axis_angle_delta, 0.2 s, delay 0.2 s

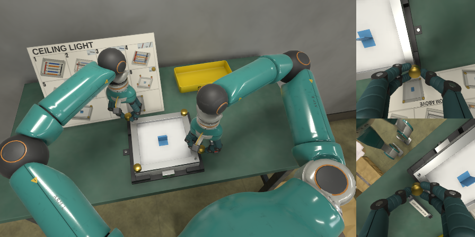R 350 -64 100, 1 -1 -100, 75 66 0, 15, tips 0 -16 145, 12 17 146, -12 15 146. L 568 113 99, 1 -1 -100, 47 88 0, 16, tips 0 17 145, 12 -16 146, -12 -15 146. Base. Camera 65 158 738, 53 -25 -81, -41 -91 1

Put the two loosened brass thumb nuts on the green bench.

right position: 2.4 -7.5 -0.1; rotation: 0.00 0.00 -1.00 47.9; gripper: 0.0; thumb: 0.0 0.8 -0.3; index: 0.0 -0.7 -0.2; middle: 0.0 -0.5 -0.2
left position: -0.4 4.2 -0.3; rotation: 0.01 0.00 -1.00 41.7; gripper: 0.0; thumb: 0.0 -0.9 -0.3; index: 0.0 0.8 -0.3; middle: 0.0 0.5 -0.2
